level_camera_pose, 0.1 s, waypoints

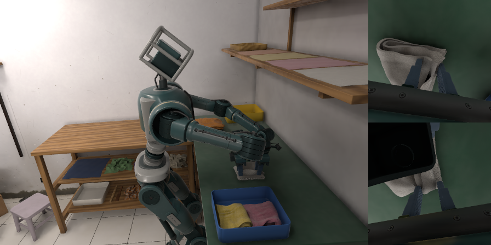R 239 682 1017, 8 99 9, -1 9 -100, 31. L 332 683 1016, -10 99 11, -2 11 -99, 30. Base. Camera 723, -3 36 93, 100 7 0
R560671504508599509499509400031 L583671504490599511498511401030 B500500500

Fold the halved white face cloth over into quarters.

R560670503508599510500510401031 L583671503491599512498511401030
